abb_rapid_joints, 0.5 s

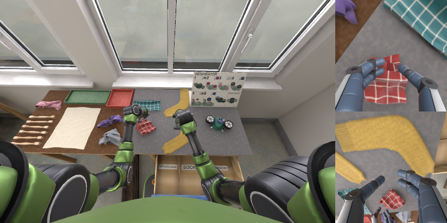R joints -22 -3 112 -11 -70 -152, 485 -61 882, 1 14 -99, -100 6 0, 27, tips 0 -22 146, 12 21 147, -12 21 147. L joints 0 5 92 26 -69 116, 569 202 815, 14 17 -98, 56 -83 -6, 27, tips 0 23 145, 12 -21 147, -12 -21 146. Torso joints 659. Base. Head 0 57. Camera 103 1 1651, 54 0 -84, 0 -100 0
T_ROB_R: MoveAbsJ [-21.9,-2.5,112.2,-10.8,-70.3,-151.9], vmax, fine, tool0;
T_ROB_R: g_MoveTo 26.6;
T_ROB_R: Set_thumb [0.0,-22.3,145.8];
T_ROB_R: Set_index [11.5,21.2,146.5];
T_ROB_R: Set_middle [-11.5,21.5,146.9];
T_ROB_L: MoveAbsJ [0.3,5.2,92.3,25.8,-68.7,115.6], vmax, fine, tool0;
T_ROB_L: g_MoveTo 26.9;
T_ROB_L: Set_thumb [0.0,22.6,145.5];
T_ROB_L: Set_index [11.5,-21.5,146.6];
T_ROB_L: Set_middle [-11.5,-21.4,146.5];
Set_torso [658.6];
Set_base [0.0,0.0,0.0];
Set_head [0.1,57.2];

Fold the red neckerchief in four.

T_ROB_R: Set_thumb [0.0,-23.0,145.4];
T_ROB_R: Set_index [11.5,21.3,146.5];
T_ROB_R: Set_middle [-11.5,22.0,146.3];
T_ROB_L: MoveAbsJ [-0.8,4.4,91.2,25.9,-68.2,108.1], vmax, fine, tool0;
T_ROB_L: g_MoveTo 27.1;
T_ROB_L: Set_thumb [0.0,22.5,145.5];
T_ROB_L: Set_index [11.5,-21.6,146.5];
T_ROB_L: Set_middle [-11.5,-21.5,146.4];
Set_base [0.0,-0.1,0.0];
